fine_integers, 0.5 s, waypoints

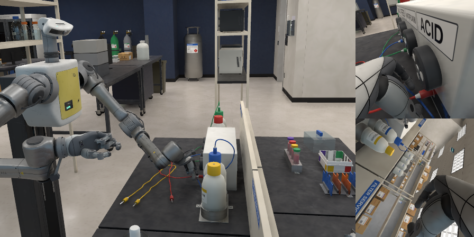R 521 -550 409, 95 -32 -2, 32 94 10, 19, tips 16 26 122, 17 75 123, 7 47 80, -11 44 71. L 707 74 38, 42 1 -91, 2 -100 -1, 19, tips 16 -26 122, 17 -75 123, 7 -47 80, -11 -43 72. Base. Camera 865 -1472 772, -15 95 -27, 99 15 -3
52095,-54954,40854,3386,15612,-1782,1852,1571,2635,12212,1735,7522,12323,659,4692,8006,-1065,4359,7105,70745,7360,3760,-30569,-338,-6770,1860,1569,-2633,12224,1727,-7484,12345,691,-4740,8031,-1073,-4315,7151,0,0,0

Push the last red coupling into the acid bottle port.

52066,-54913,40888,3373,15610,-1795,1842,1598,2688,12212,1729,7522,12318,655,4701,8008,-1067,4358,7114,63981,4276,9059,-32199,5540,-4912,1902,1579,-2607,12203,1717,-7461,12345,690,-4746,8048,-1076,-4347,7116,-1,-1,0
